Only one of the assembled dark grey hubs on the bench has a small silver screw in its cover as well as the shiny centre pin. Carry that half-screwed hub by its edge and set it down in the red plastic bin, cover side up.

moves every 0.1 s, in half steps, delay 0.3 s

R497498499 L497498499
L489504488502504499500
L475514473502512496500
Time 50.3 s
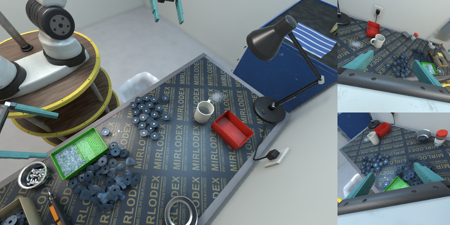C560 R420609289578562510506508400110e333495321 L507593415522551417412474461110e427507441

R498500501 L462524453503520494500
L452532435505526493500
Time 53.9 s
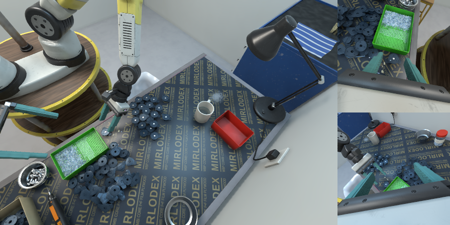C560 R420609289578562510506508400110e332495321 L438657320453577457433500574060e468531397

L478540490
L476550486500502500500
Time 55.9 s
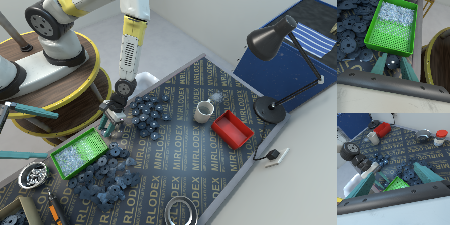C560 R420609289578562510506508400110e332495321 L432670316453577458433500575038e475544391

hold
hold
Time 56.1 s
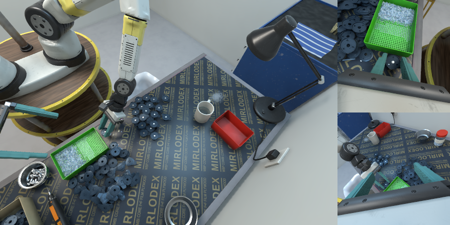C560 R420609289578562510506508400110e332495321 L432670316453577458433500575038e475544392

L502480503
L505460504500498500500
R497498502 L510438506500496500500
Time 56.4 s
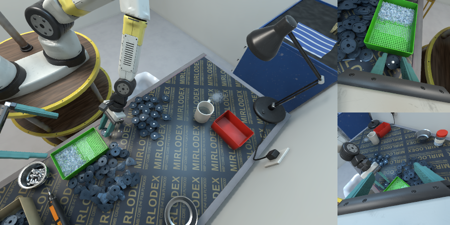C560 R420609289578562510506508400110e332495321 L432670316453577458433500575038e475544392

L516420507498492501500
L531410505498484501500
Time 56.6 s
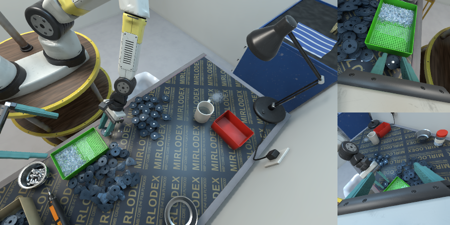C560 R420609289578562510506508400110e332495321 L433666317453577457433500574039e473540393

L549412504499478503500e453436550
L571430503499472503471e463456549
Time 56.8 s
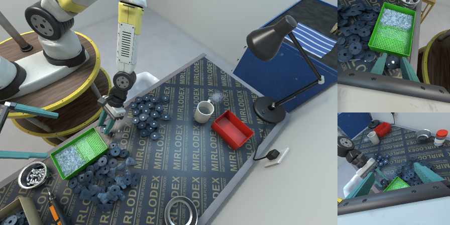C560 R420609289578562510506508400110e332495321 L435658318454577456431501572039e469532396

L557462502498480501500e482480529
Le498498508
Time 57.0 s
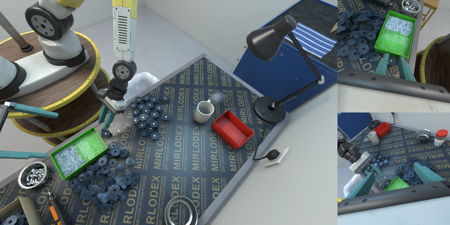C560 R420609289578562510506508401110e332495321 L440648318458577452425500566028e463524402

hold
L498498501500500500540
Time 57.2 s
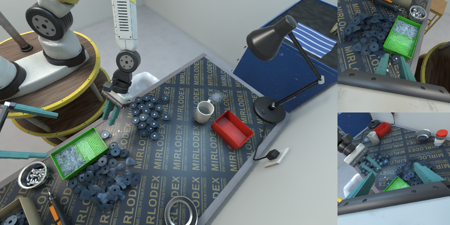C560 R420609289578562510506508400110e332495321 L446644318462577449420500560028e461522404

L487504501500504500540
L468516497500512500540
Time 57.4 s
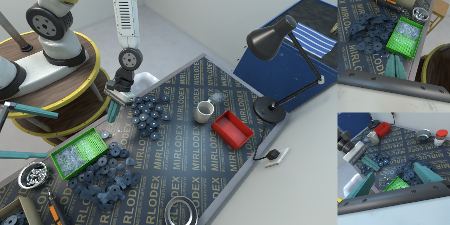C560 R420609289578562510506508400110e332495321 L447644318462577448420500560000e460521405

L459532496502520499540
L461546497502524499540
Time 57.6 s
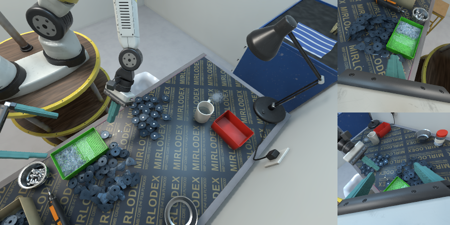C560 R420609289578562510506508400110e332495321 L446644318461577449420500561000e460522405

L471550498500522500540
L485544502499516498524
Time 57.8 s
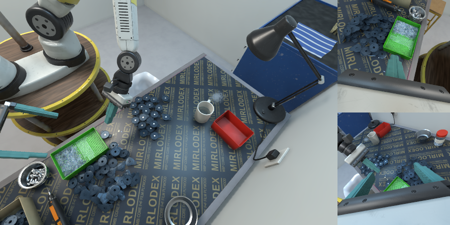C560 R420609289578562510506508400110e332495321 L442647318458577452425500566014e463524402

L493528504501510497500
L497510502
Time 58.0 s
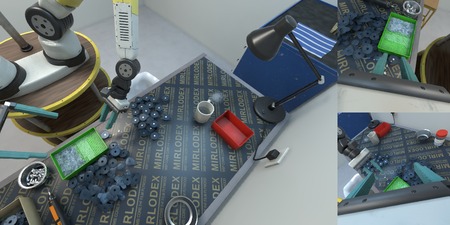C560 R420609289578562510506508400110e332495321 L439653317454577456431500572040e466529398

hold
L498498501500500500500
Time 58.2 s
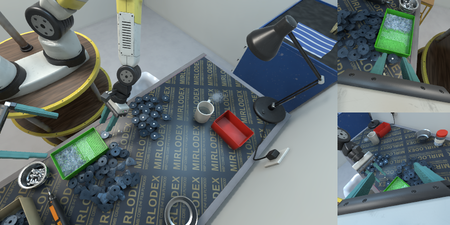C560 R420609289578562510506508400110e332495321 L438657318452577458434500575059e468531396

hold
hold
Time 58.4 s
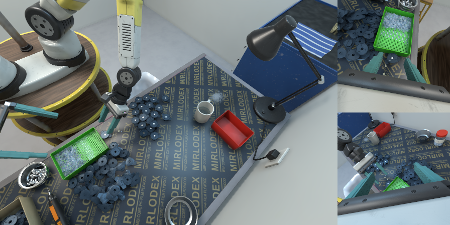C560 R420609289578562510506508400110e332495321 L438657317452577458434500576060e468531395

L492520493
L483542487
L478552482
L479550484
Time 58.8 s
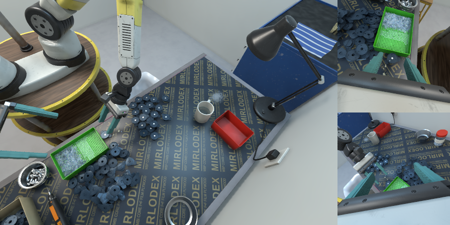C560 R420609289578562510506508400110e332495321 L438657317452577458434500575060e469533395

L483538491
L490524494
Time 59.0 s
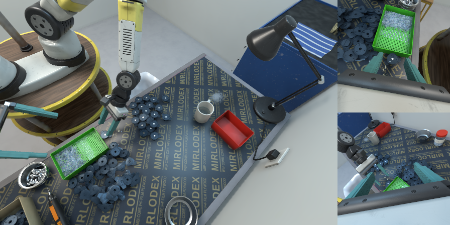C560 R420609289578562510506508400110e332495321 L436663315452577458434500575060e472538392

L494512497
hold
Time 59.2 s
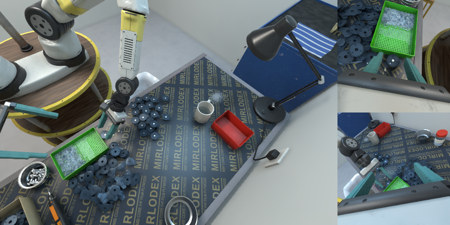C560 R420609289578562510506508400110e332495321 L434668314452577458434500576060e475543389

hold
L499498503500500500460
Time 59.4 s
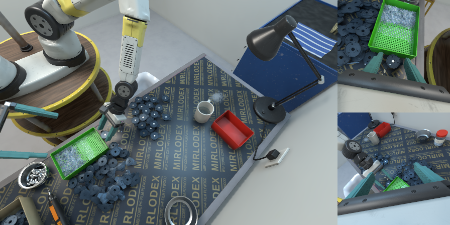C560 R420609289578562510506508400110e332495321 L433670313452577458434500576060e475544389

L499498503500500500460
L500498500500500500460
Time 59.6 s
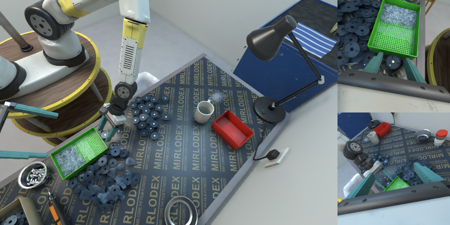C560 R420609289578562510506508400110e332495321 L433671313452577458434500575060e475544389

hold
L498498501500500500460
L498498501500500500461
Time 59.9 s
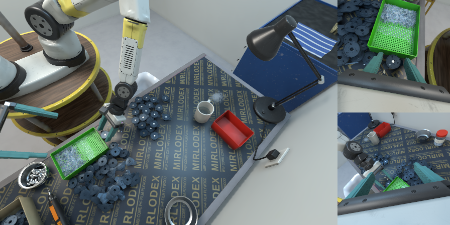C560 R420609289578562510506508400110e332495321 L433671313452577458434500575060e475544389

hold
hold
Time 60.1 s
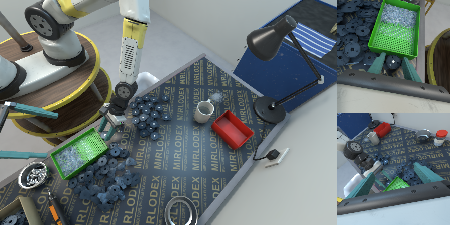C560 R420609289578562510506508400110e332495321 L433671313452577458434500576039e475544389

hold
hold
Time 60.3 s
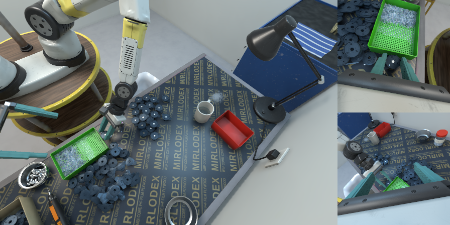C560 R420609289578562510506508400110e332495321 L433670313452577458434500576039e475544388

hold
L502482503
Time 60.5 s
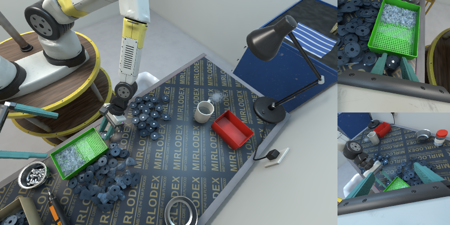C560 R420609289578562510506508400110e332495321 L433670313452577458434500576039e475544388

L505460504500498500500
L508438507500496500500
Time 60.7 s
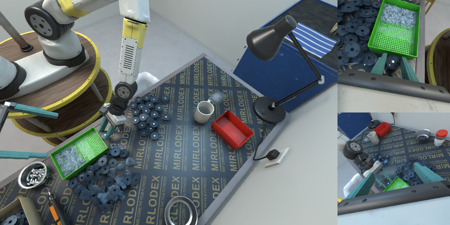C560 R420609289578562510506508400110e332495321 L433670313452577458434500576039e475544388

L514422508498492501500
L530412508498484501500
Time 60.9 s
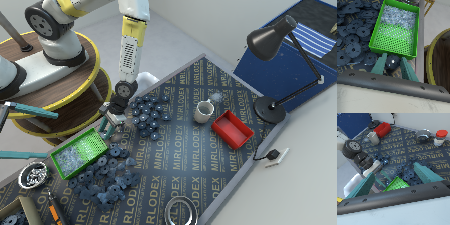C560 R420609289578562510506508400110e332495321 L434667313452577458434500575039e473540390

L548412507498478501500
L569426504498474501500e464454550
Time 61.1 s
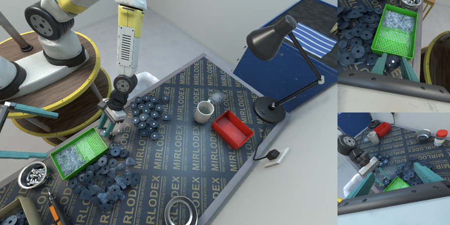C560 R420609289578562510506508401110e332495321 L435658314454577456432500573039e469533393

L590448504497470502500e480476546
L603470503497468502500e495496535
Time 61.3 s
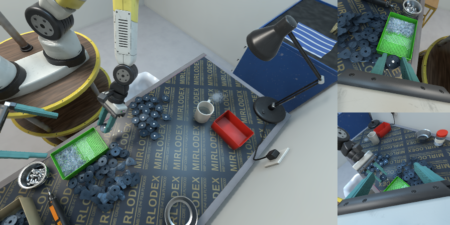C560 R420609289578562510506508401110e332495321 L439651315456577454428500569039e466529396

L608484500497468502500
L610490499498468501500
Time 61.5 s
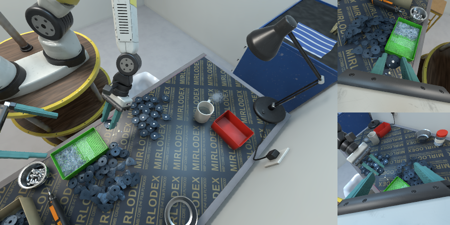C560 R420609289578562510506508401110e332495321 L450643315462576448419500559039e461522404

L609492502497468499500
L609492502497468499500
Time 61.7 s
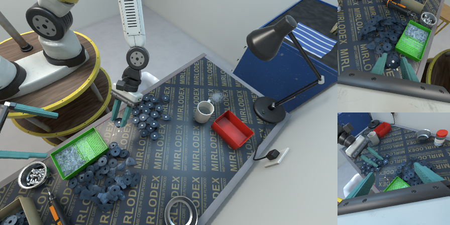C560 R420609289578562510506508400110e332495321 L459641315467576444414500551039e460521406

L610492504497466499500
L609492502497466499500
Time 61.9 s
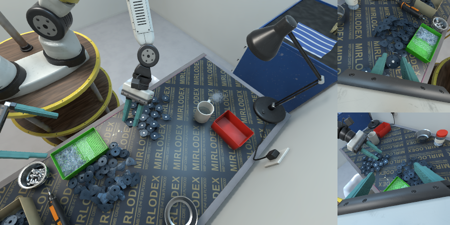C560 R420609289578562510506508400110e332495321 L474640316475575439407500538039e462523408

L609492502498468501500
L610492504500468500500
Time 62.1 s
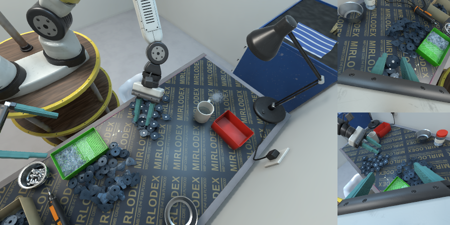C560 R420609289578562510506508400110e332495321 L486639316483574435404500526039e463524409

L609492505500468500500
L608492503500468500500
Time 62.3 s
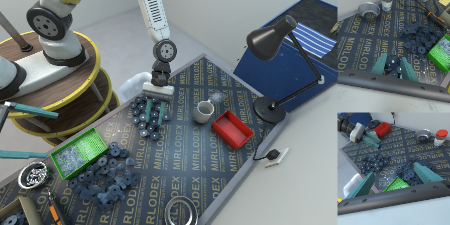C560 R420609290578562510506508400110e332495321 L498639316490574433401500514039e464526409

L609492505502468499500
L609494505502466499500
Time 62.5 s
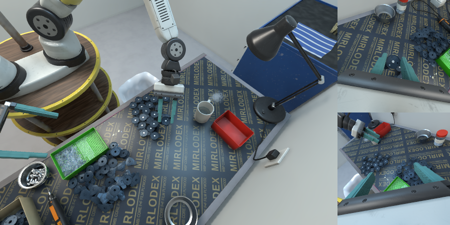C560 R420609289578562510506508400110e332495321 L511638317498574433400499502039e465527408

L609498505502466499500
L610502507502468499500e521530468
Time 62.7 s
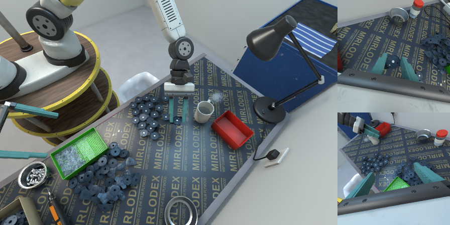C560 R420609290578562510506508400110e332495321 L520638317503574433400499494039e466528407

L610504507502468499500e523536464
L608508508502468499500e522540458
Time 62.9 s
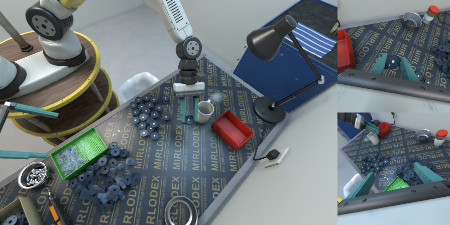C560 R420609289578562510506508400110e332495321 L535637318513575435402499478039e469531402

L605512507503468498500e522544450
L606518508503466498500
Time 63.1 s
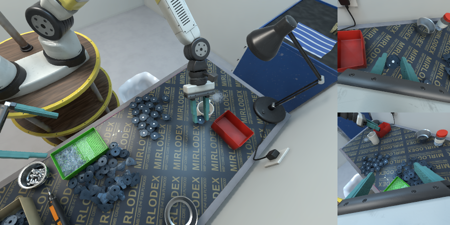C560 R420609289578562510506508400110e332495321 L547638319521575437406498467039e471535398

L603522508502466499500
L595522508502470499500
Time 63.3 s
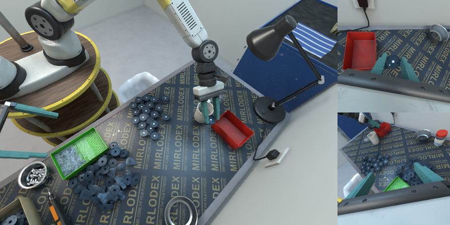C560 R420609289578562510506508400110e332495321 L559639320528576441410499456039e473540393

L583522508502474499500
L561518506502480499500
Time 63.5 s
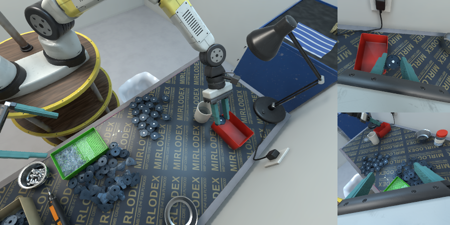C560 R420609289578562510506508400110e332495321 L571642321535576446416499445039e476546387

L540512502502486499500
L519504501
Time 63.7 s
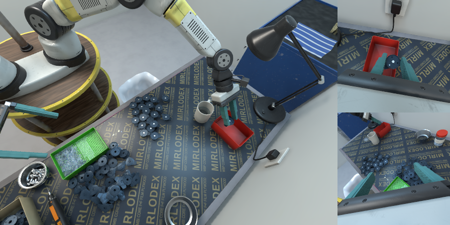C560 R420609289578562510506508400110e332495321 L580645322539577450422499437039e478553382

hold
hold
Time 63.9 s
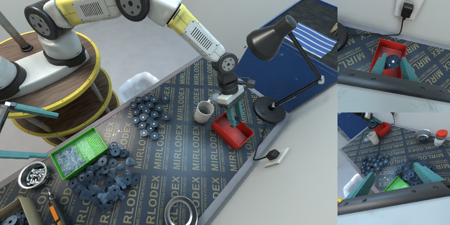C560 R420609289578562510506508400110e332495321 L585646322542577452426499433039e479558379

hold
hold
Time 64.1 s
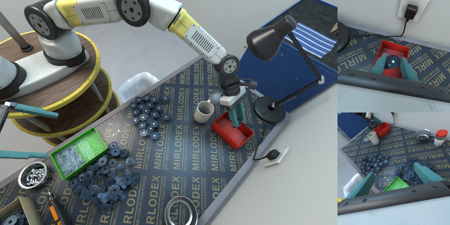C560 R420609290578562510506508400110e332495321 L586647322543577453426500433039e479559379

hold
hold
